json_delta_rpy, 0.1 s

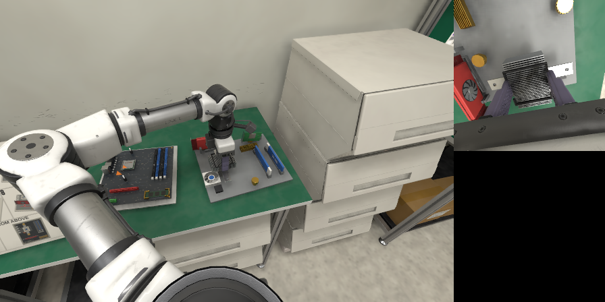R 701 -40 79, 0 0 -100, -98 -19 0, 54. Base. Camera 250 -9 597, 69 -7 -72, -10 -99 0

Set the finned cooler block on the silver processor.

{"arm": {"position": {"x": 5.1, "y": 25.4, "z": 1.4}, "rotation": {"roll": 0.0, "pitch": 0.0, "yaw": -0.6}, "grip": 0.40}}
